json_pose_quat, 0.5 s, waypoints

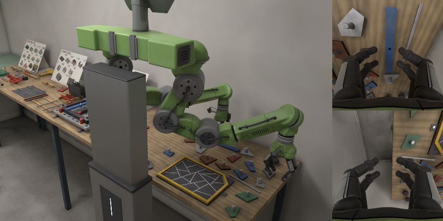R 277 -517 157, 0 0 -100, 2 100 0, 38, tips 19 -27 146, 18 27 146, -18 27 146, -18 -27 146. L 537 -96 79, 0 0 -100, 100 5 0, 46, tips 18 31 147, 18 -31 147, -18 -31 147, -18 31 147. Base. Camera -758 -808 873, 69 59 -41, 65 -76 0
{"right": {"position": [0.277, -0.517, 0.157], "rotation": [0.002, -0.011, -1.000, 0.001], "gripper": 0.038, "thumb": [0.019, -0.027, 0.146], "index": [0.018, 0.027, 0.146], "middle": [-0.018, 0.027, 0.146], "ring": [-0.018, -0.027, 0.146]}, "left": {"position": [0.537, -0.096, 0.079], "rotation": [0.001, -0.687, -0.726, -0.001], "gripper": 0.046, "thumb": [0.018, 0.031, 0.147], "index": [0.018, -0.031, 0.147], "middle": [-0.018, -0.031, 0.147], "ring": [-0.018, 0.031, 0.147]}, "base": [0.000, 0.000, 0.000]}

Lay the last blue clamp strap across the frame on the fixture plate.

{"right": {"position": [0.277, -0.517, 0.156]}, "left": {"position": [0.544, -0.101, 0.041], "rotation": [0.002, -0.685, -0.729, 0.003], "gripper": 0.028, "thumb": [0.018, 0.021, 0.145], "index": [0.018, -0.016, 0.144], "middle": [-0.018, -0.016, 0.144], "ring": [-0.018, 0.016, 0.144]}}
